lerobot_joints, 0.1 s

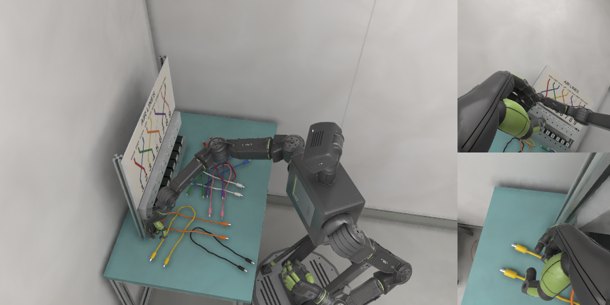R joints 78 32 -88 60 -101 55 -95, 655 -176 91, 0 62 -78, 68 -57 -45, 17, tips 17 25 106, 17 70 108, 6 44 75, -10 41 66, -21 39 60. L joints -48 14 29 135 143 -62 -31, 207 183 251, 8 -99 7, -85 -11 -51, 29, tips 15 -25 125, 21 -69 125, 4 -69 125, -12 -69 122, -27 -71 109. Torso joints 453. Base. Camera 644 779 1746, -20 -61 -77, -94 33 -2
{"right_j1.pos": 77.6, "right_j2.pos": 31.8, "right_j3.pos": -88.1, "right_j4.pos": 60.1, "right_j5.pos": -101.0, "right_j6.pos": 55.3, "right_j7.pos": -94.5, "right_grip.pos": 17, "right_thumb_x.pos": 16.8, "right_thumb_y.pos": 25.0, "right_thumb_z.pos": 106.1, "right_index_x.pos": 17.0, "right_index_y.pos": 69.6, "right_index_z.pos": 107.7, "right_middle_x.pos": 6.4, "right_middle_y.pos": 43.7, "right_middle_z.pos": 74.7, "right_ring_x.pos": -9.9, "right_ring_y.pos": 40.6, "right_ring_z.pos": 66.2, "right_little_x.pos": -20.9, "right_little_y.pos": 38.8, "right_little_z.pos": 59.9, "left_j1.pos": -48.0, "left_j2.pos": 14.1, "left_j3.pos": 29.0, "left_j4.pos": 134.8, "left_j5.pos": 142.6, "left_j6.pos": -61.9, "left_j7.pos": -31.2, "left_grip.pos": 30, "left_thumb_x.pos": 15.3, "left_thumb_y.pos": -24.9, "left_thumb_z.pos": 124.5, "left_index_x.pos": 21.0, "left_index_y.pos": -68.8, "left_index_z.pos": 125.3, "left_middle_x.pos": 4.1, "left_middle_y.pos": -69.1, "left_middle_z.pos": 125.2, "left_ring_x.pos": -12.4, "left_ring_y.pos": -69.3, "left_ring_z.pos": 121.7, "left_little_x.pos": -27.4, "left_little_y.pos": -71.4, "left_little_z.pos": 109.3, "t1.pos": 453.5, "forward.pos": 0.0, "left.pos": 0.0, "turn_left.pos": 0.0}

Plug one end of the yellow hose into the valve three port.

{"right_j1.pos": 75.8, "right_j2.pos": 27.7, "right_j3.pos": -89.1, "right_j4.pos": 53.6, "right_j5.pos": -103.8, "right_j6.pos": 51.6, "right_j7.pos": -94.4, "right_grip.pos": 17, "right_thumb_x.pos": 16.8, "right_thumb_y.pos": 25.2, "right_thumb_z.pos": 106.3, "right_index_x.pos": 17.0, "right_index_y.pos": 69.7, "right_index_z.pos": 107.7, "right_middle_x.pos": 6.4, "right_middle_y.pos": 43.6, "right_middle_z.pos": 74.7, "right_ring_x.pos": -10.0, "right_ring_y.pos": 40.7, "right_ring_z.pos": 66.0, "right_little_x.pos": -20.6, "right_little_y.pos": 38.8, "right_little_z.pos": 60.1, "left_j1.pos": -48.0, "left_j2.pos": 14.0, "left_j3.pos": 29.1, "left_j4.pos": 134.8, "left_j5.pos": 142.7, "left_j6.pos": -62.0, "left_j7.pos": -31.3, "left_grip.pos": 30, "left_thumb_x.pos": 15.4, "left_thumb_y.pos": -24.6, "left_thumb_z.pos": 124.6, "left_index_x.pos": 21.0, "left_index_y.pos": -68.6, "left_index_z.pos": 125.8, "left_middle_x.pos": 4.1, "left_middle_y.pos": -69.3, "left_middle_z.pos": 125.3, "left_ring_x.pos": -12.5, "left_ring_y.pos": -69.2, "left_ring_z.pos": 121.7, "left_little_x.pos": -27.3, "left_little_y.pos": -71.0, "left_little_z.pos": 109.1, "t1.pos": 453.4, "forward.pos": -0.1, "left.pos": 0.0, "turn_left.pos": 0.0}
